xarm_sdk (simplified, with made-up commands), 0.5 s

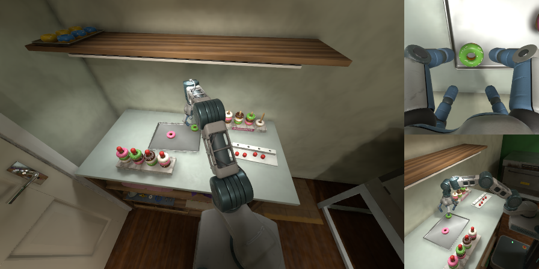R 678 319 93, 14 0 -99, 66 75 9, 83, tips 0 -51 157, 51 0 157, 0 51 158, -51 0 157. Base. Camera 18 174 708, 66 9 -75, 14 -99 0
arm.set_servo_cartesian([677.9, 318.6, 92.7, 174.9, 5.9, 138.0])
arm.set_gripper_position(441)
arm.move_thumb(0.0, -51.1, 157.3)
arm.move_index(51.4, 0.0, 157.1)
arm.move_middle(0.0, 51.1, 157.5)
arm.move_ring(-50.8, 0.0, 157.2)
base.move(0.0, 0.0, 0.0)

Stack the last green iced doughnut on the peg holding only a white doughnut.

arm.set_servo_cartesian([677.9, 317.5, 41.2, 174.8, 5.9, 138.0])
arm.set_gripper_position(360)
arm.move_thumb(0.0, -42.5, 157.4)
arm.move_index(43.3, 0.0, 157.2)
arm.move_middle(0.0, 43.0, 157.6)
arm.move_ring(-42.8, 0.0, 157.3)
